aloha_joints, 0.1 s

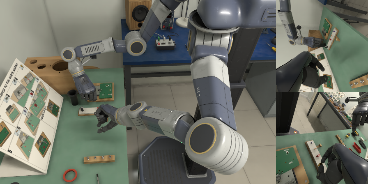R joints -12 42 9 39 26 -99 -119, 486 -49 58, 1 0 -100, -57 82 0, 1, tips 18 34 107, 18 56 108, 7 45 63, -10 42 56, -22 41 51. L joints 76 76 -138 114 -27 -16 32, 417 195 151, 67 13 -73, -18 98 1, 4, tips 15 -33 125, 16 -60 125, 6 -44 74, -10 -40 66, -21 -39 59. Torso joints 710. Base. Camera 309 741 855, -5 -72 -69, -100 6 1
[1.332, 1.328, -2.411, 1.989, -0.471, -0.275, 0.550, 0.05, 0.015, -0.033, 0.125, 0.016, -0.060, 0.125, 0.006, -0.044, 0.074, -0.010, -0.040, 0.066, -0.021, -0.039, 0.059, -0.215, 0.736, 0.157, 0.681, 0.458, -1.721, -2.073, 0.01, 0.018, 0.034, 0.107, 0.018, 0.056, 0.108, 0.007, 0.045, 0.063, -0.010, 0.042, 0.056, -0.022, 0.041, 0.051, 0.710, 0.000, 0.000, 0.000]

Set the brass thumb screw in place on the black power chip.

[1.332, 1.329, -2.411, 1.989, -0.471, -0.275, 0.550, 0.04, 0.015, -0.032, 0.124, 0.015, -0.061, 0.126, 0.006, -0.044, 0.073, -0.010, -0.040, 0.066, -0.021, -0.039, 0.059, -0.129, 0.748, 0.095, 0.662, 0.424, -1.835, -2.262, 0.00, 0.018, 0.042, 0.103, 0.020, 0.050, 0.105, 0.007, 0.045, 0.063, -0.010, 0.042, 0.056, -0.021, 0.041, 0.051, 0.710, 0.000, 0.000, 0.000]
